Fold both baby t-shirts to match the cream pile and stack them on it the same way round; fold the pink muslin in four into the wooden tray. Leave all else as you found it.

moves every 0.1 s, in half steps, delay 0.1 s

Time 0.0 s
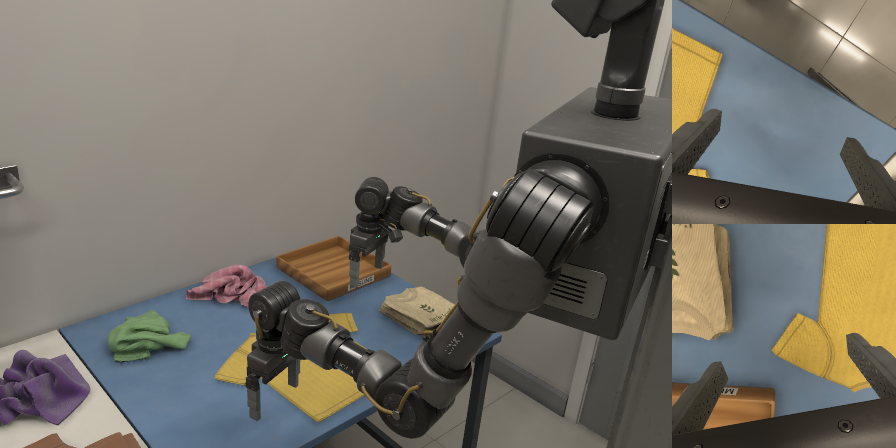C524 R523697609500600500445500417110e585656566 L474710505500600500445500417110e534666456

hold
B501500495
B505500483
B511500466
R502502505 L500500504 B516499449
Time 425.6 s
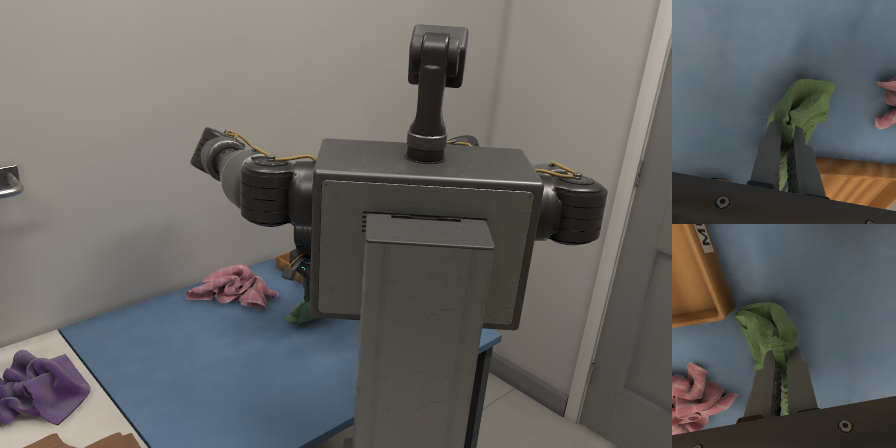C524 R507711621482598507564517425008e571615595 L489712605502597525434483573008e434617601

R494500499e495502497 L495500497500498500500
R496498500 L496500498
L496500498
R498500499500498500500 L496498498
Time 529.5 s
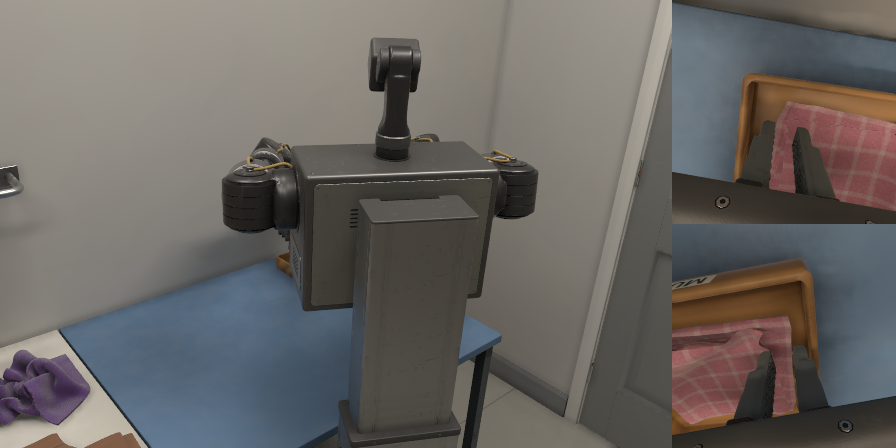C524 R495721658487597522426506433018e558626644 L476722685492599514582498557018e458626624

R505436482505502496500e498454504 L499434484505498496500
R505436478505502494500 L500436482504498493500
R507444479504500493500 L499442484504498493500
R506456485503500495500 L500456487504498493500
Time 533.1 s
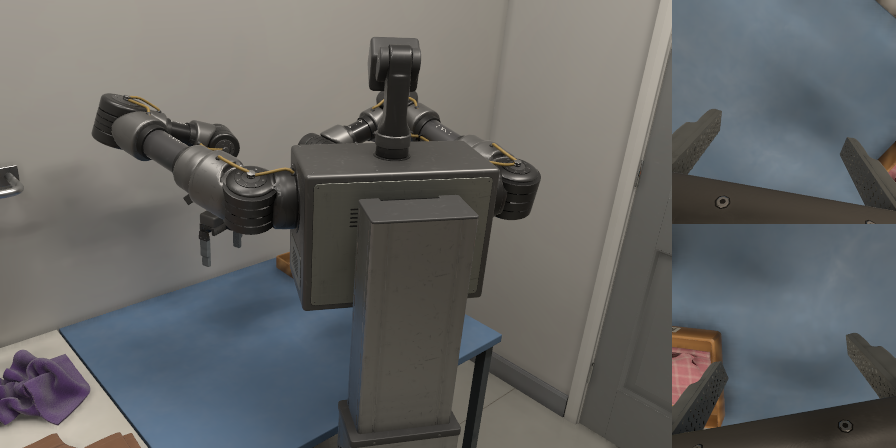C524 R488689607496600506449503414110e538598634 L432689616498600503551499586110e386596585

hold
hold
hold
hold
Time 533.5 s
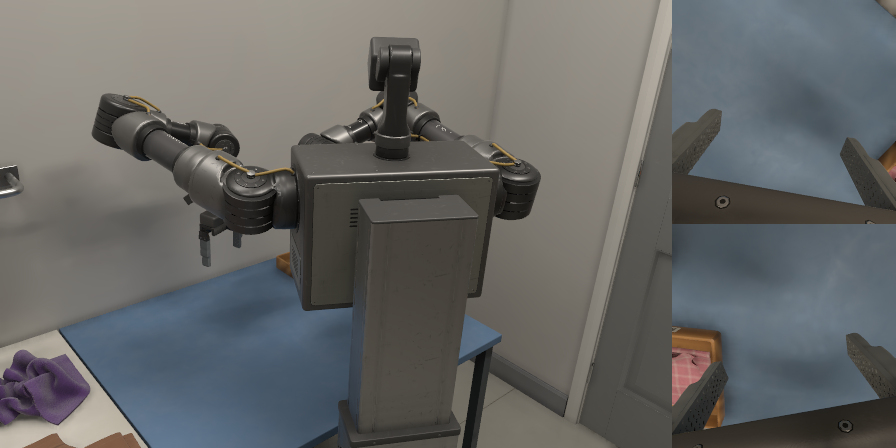C524 R488689607496600506449503414110e538598634 L432689616498600503551499586110e386596585

hold
hold
hold
hold
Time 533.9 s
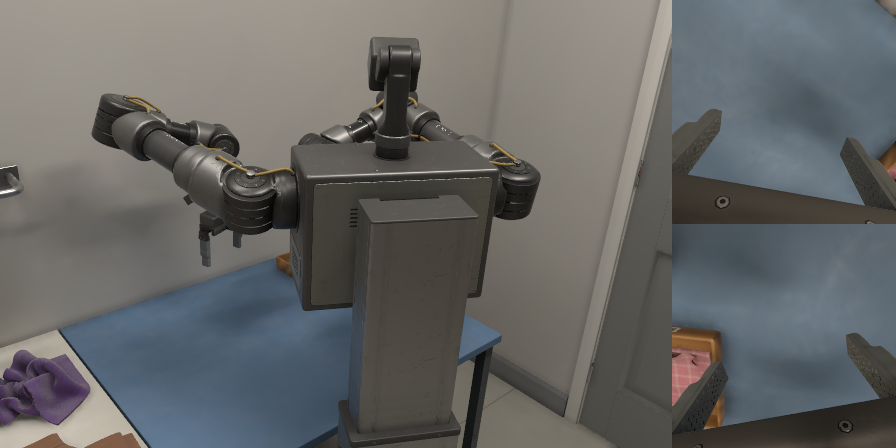C524 R488689607496600506449503414110e538598634 L432689616498600503551499586110e386596585

done
